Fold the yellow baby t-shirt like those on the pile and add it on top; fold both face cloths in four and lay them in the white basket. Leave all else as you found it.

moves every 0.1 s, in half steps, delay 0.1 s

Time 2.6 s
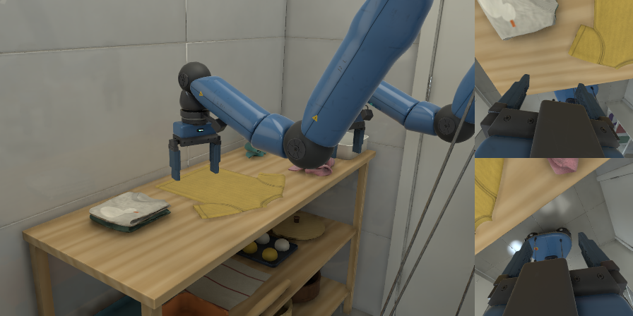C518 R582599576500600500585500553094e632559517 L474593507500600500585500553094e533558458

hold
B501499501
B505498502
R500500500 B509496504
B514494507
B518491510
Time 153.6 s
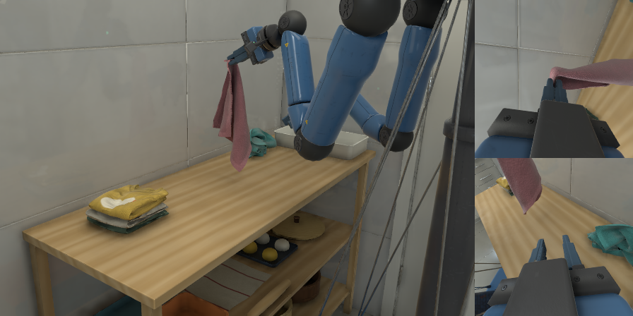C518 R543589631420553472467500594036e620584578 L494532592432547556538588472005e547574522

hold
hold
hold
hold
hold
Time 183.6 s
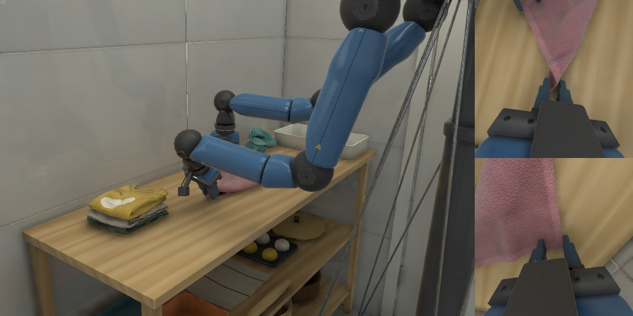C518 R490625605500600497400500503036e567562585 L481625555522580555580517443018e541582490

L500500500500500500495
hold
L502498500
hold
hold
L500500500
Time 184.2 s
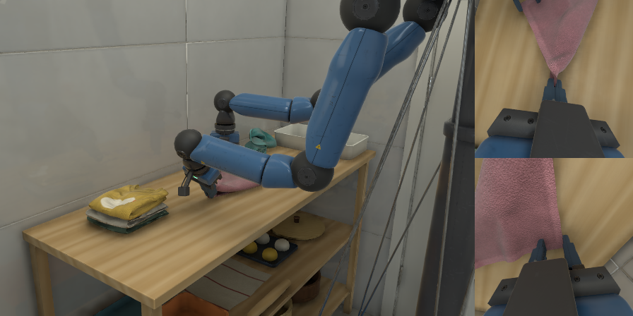C518 R490625605500600497400500503036e567562585 L482625555522580555580517443003e541582490

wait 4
R502502500
R502508498
R502514498
R502514498
R504512501
R502510500
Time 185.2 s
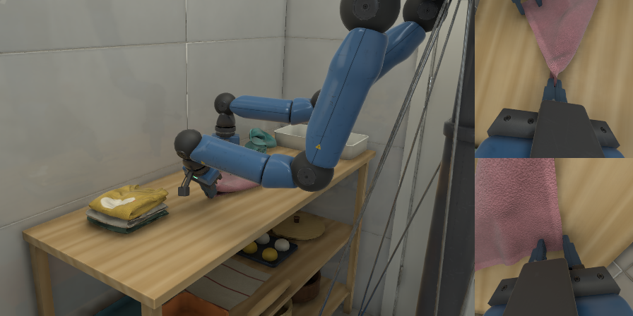C518 R490627605500600497400500503036e567562585 L482625555522580555580517443003e541582490

R502506500
hold
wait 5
R502506500
R504506501500500500496
R506506499
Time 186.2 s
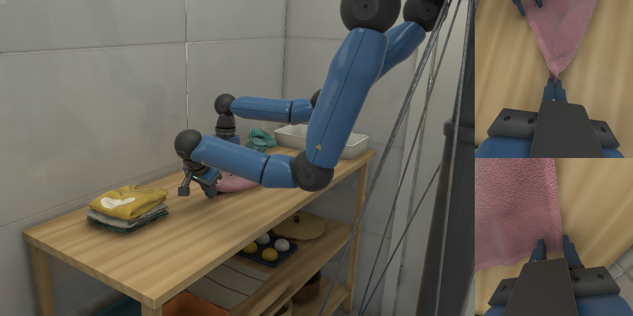C518 R490628605500600497400500503035e567562585 L482625555522580555580517443003e541582490

R506506499500500500490
R508508499
R506506499500500500493
R506506501
R506506501500500500496
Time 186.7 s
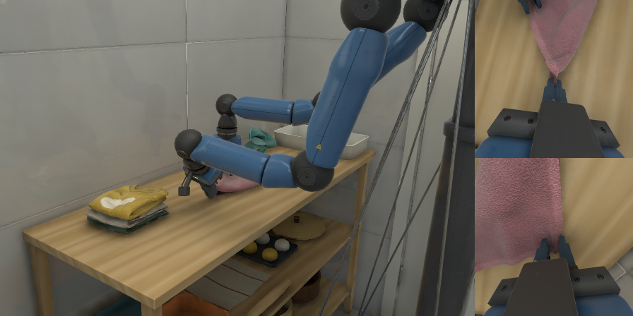C518 R492628605500600497400500503022e568563585 L482625555522580555580517443003e541582490

R508506499
R508506499500500500495
R510506500
R508506499500500500494
R510506500500500500494
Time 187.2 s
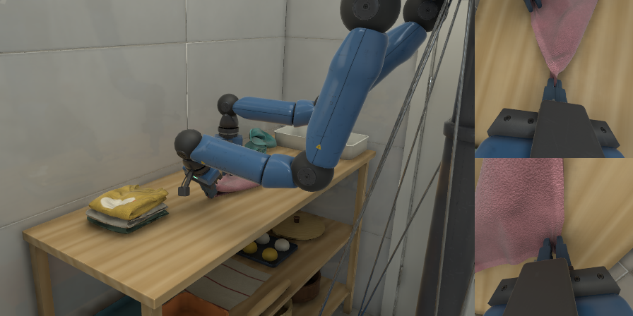C518 R493628605500600497400500503013e570565585 L482625555522580555580517443003e541582490

R508508499
hold
hold
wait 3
R506498501500502502500 L500492502500500502500
R506490501499506504500 L497484504499500506500
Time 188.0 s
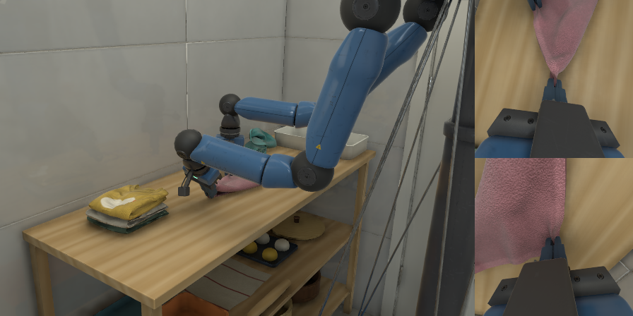C518 R494628605499600497400499503006e571566584 L482625555522580555580517443003e541582490

R504484503501506506500 L497482504497500507500
R501480504501506506500 L499482504497498506500
R502478502501506506500 L497480504499498506500
R502478502501508508500 L497480504499498508500
R501476504501508508500 L497478504499498508500
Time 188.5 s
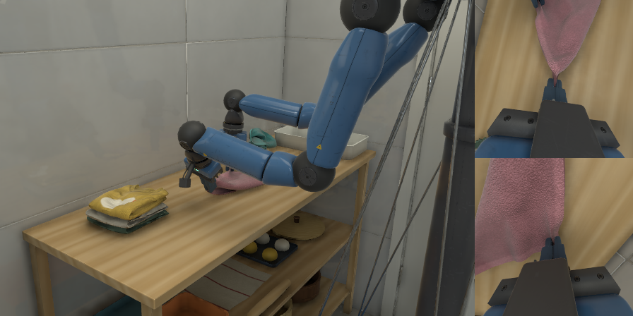C518 R495624606494600497401494508006e575568584 L481620556517583554580521443003e542582490

R501476504501508508500 L497476506499500508500
R501472504500508510500 L497476507496500509500
R501472504500508510500 L497474507496498509500
R503470505500508510500 L495472507498498510500
R501468504502510511500 L495470507498498510500
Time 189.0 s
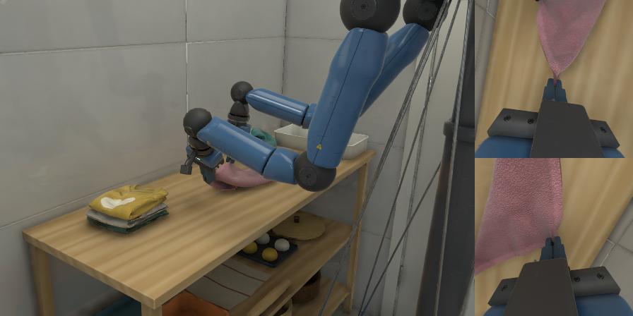C518 R495617607485599498402485516006e579571583 L480614558509585552578526443003e543583491

R501466504502510511500 L494468509496498511500
R503464505500510510500 L494466509496498511500
R502460509502510513500 L492464511497496514500
R502458509504512513500 L490460512499496514490
R504458509506512513500 L489458516499494516500
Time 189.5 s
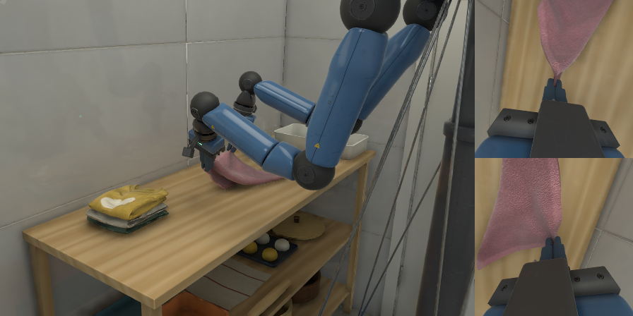C518 R495607608474597502406475524006e583574583 L478605560499587549577532444003e543582493

R504456509506512513500 L489458516499494516500
R506454511506512513500 L489456516499496516500
R506452511506512513500 L488454518499496516500
R506454511506512513500 L486456520499494516500
R504454511505512515500 L486456520499494518500
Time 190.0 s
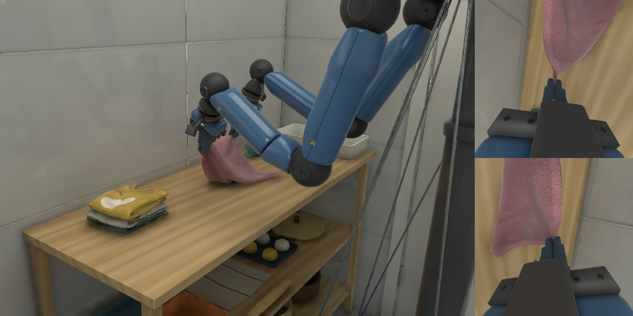C518 R497594611463592510414461533006e586576582 L475593565483586548573543447003e541581496

R504456511505512515500 L489456516497494518500
R504456509506512513500 L489456516499494516500
R503458507506510511500 L491460515499496514500
R503460507506508509500 L492462513499496514500
R501462508507508507500 L492462513500496512500
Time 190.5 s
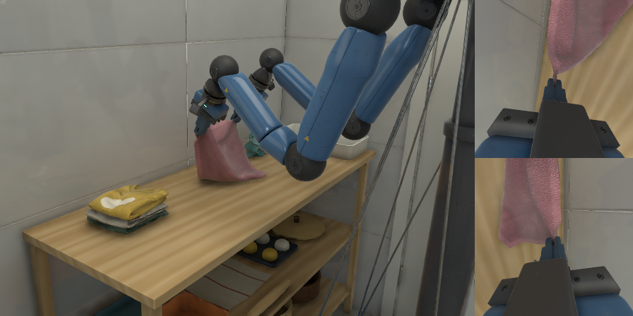C518 R498582614453586520424449540005e588576581 L472581569468584545569553450003e539580501

R501464508507508507500 L492464511502496511500
R501466506507508507500 L492466509502496511500
R501468506507508507500 L492468509500494510500
R499470504507506507500 L494470509500494510500
R501472504505506507500 L496472509500496510500
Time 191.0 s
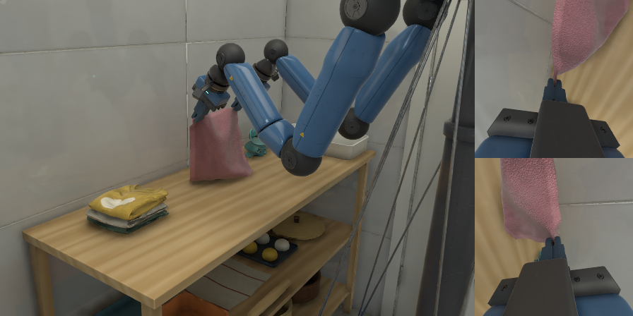C518 R498573616449581529431441542005e587576580 L469572572458580543565560454003e537578505

R501474506505506505500 L495474507500498510500
R499474506505506505500 L495474507501498508500
R499476504505504505500 L495476505501496508500
R499478504505504505500 L497478506501496506500
R499480504505504505500 L497478506501498506500
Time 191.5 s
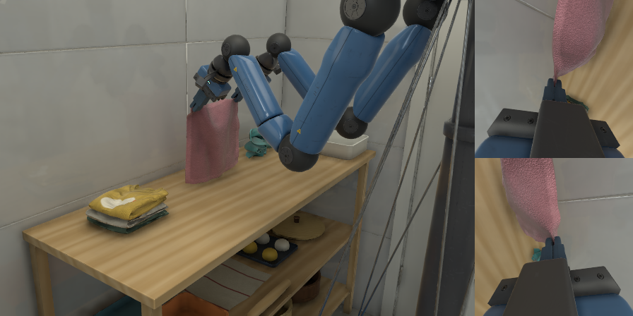C518 R498566617446577535436436542005e586575580 L468565574450576542561565456003e536577509

R499480504503504505500 L497480506501498508500
R500480502503504505500 L497480504501496508500
R500482502503504505500 L497482504501498506500
L498490502
R500496500502502500500 L500496500
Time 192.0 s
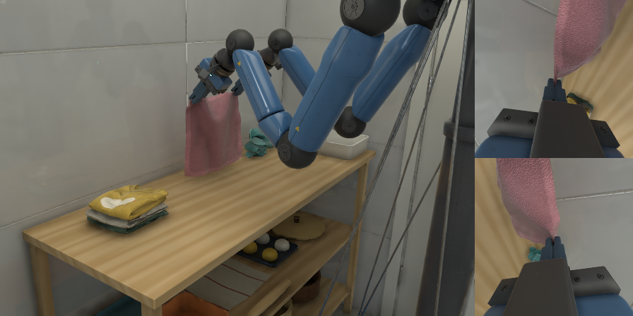C518 R498560618444573540441431542005e584575580 L467560576444572541558569457003e535576511

hold
R500500500
hold
R502500500
hold
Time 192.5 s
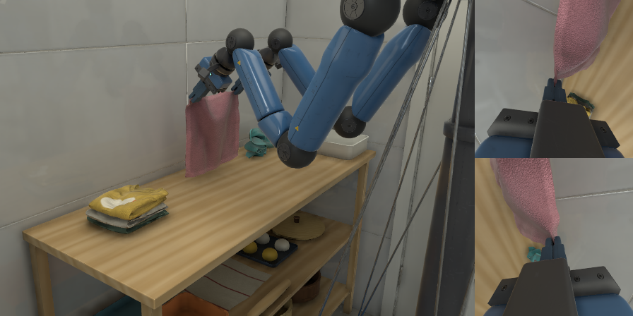C518 R498560618444572541441431542005e584575580 L467559576444572541558569457003e535576511

R502500500
R502500500
hold
hold
hold
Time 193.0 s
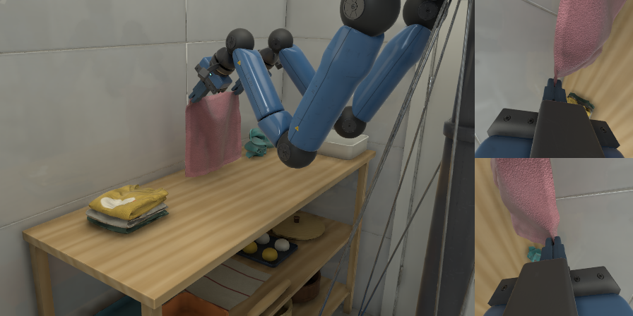C518 R498560618444572541441431542005e584575580 L467559576444572541558569457003e535576511

hold
hold
hold
hold
hold
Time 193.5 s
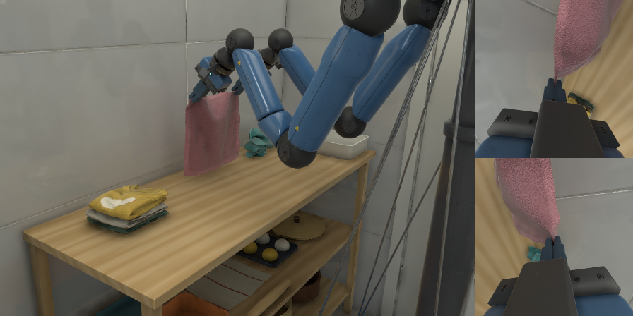C518 R498560618444572541441431542005e584575580 L467559576444572541558569457003e535576511

hold
hold
hold
hold
hold
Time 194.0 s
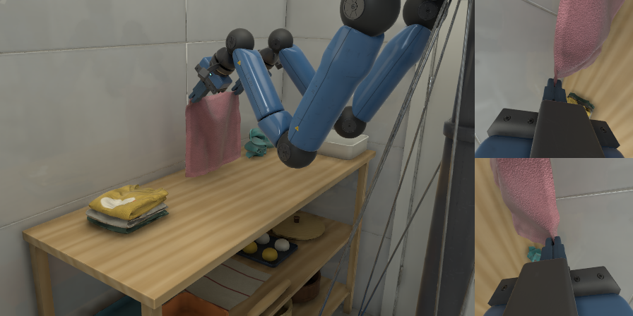C518 R498560618444572541441431542005e584575580 L467559576444572541558569457003e535576511

hold
hold
hold
hold
hold
